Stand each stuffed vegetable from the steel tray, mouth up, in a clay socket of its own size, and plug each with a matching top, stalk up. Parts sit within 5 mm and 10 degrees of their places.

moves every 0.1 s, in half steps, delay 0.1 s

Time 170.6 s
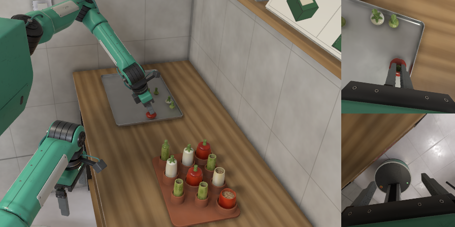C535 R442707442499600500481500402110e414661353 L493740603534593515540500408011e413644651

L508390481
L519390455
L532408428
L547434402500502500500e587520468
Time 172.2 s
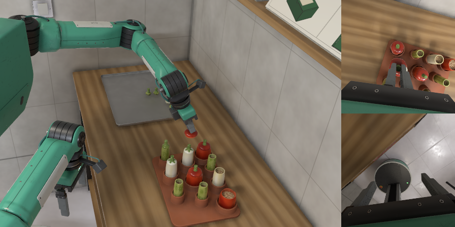C535 R442707441499600500481500402110e414660353 L533707520534593514537500407011e474653594

L556490381
L557492382498502499500
L555496386498504499500
L548522400
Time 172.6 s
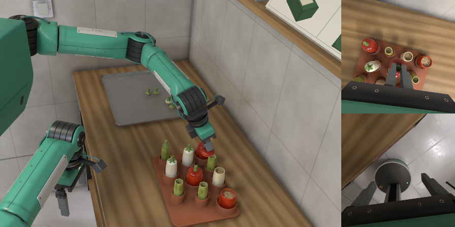C535 R442707441499600500481500402110e414660353 L545706494534593514535501407011e482653565

L540550416
L524564451
L509558487
L501536503
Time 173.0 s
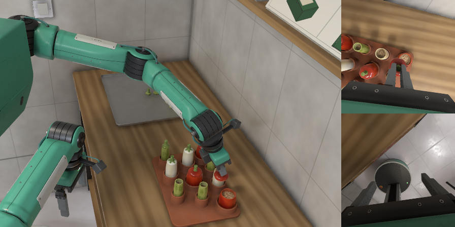C535 R442707441499600500481500402110e414660353 L553716478534593514535501406011e481658548

L498512506
hold
hold
hold
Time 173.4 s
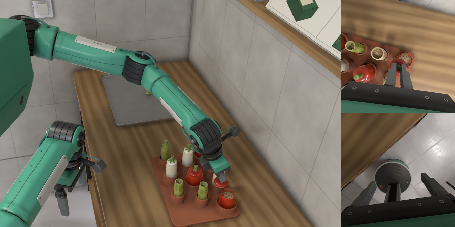C535 R442707441499600500481500402110e414660353 L553719478535593513534500406011e481659548

hold
L498498506
L498498506
L498498506
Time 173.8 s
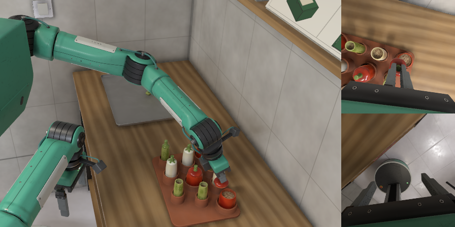C535 R442707441499600500481500402110e414660353 L553719479535593513534500406011e481659549

hold
hold
hold
L518504488
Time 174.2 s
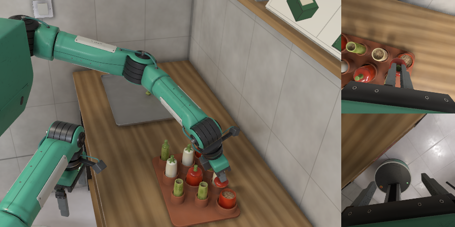C535 R442707441499600500481500402110e414660353 L553720479535593513534500406011e481659549

L537514476
L531520477
L516520487
L504518498499500497500
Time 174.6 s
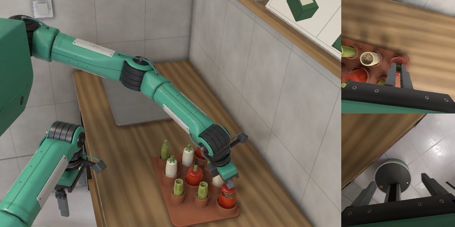C535 R442707441499600500481500402110e414660353 L559724475534593513534501406011e479660538

L499516504
L498516503
L497516501
hold
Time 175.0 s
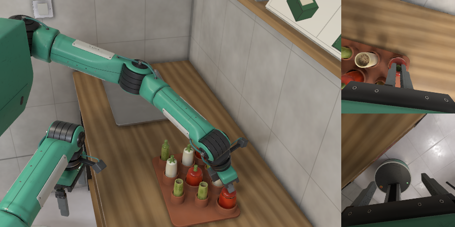C535 R442707441499600500481500402110e414660353 L559728475535593513534500406011e479662537

L498502503500500500511
hold
hold
hold
hold
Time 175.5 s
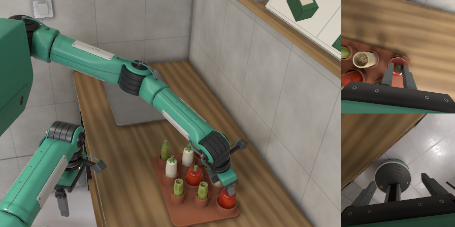C535 R442707441499600500481500402110e414660353 L560728475535593513534500406022e478662537

hold
L498472503
L495446508
L483432537
L470436571
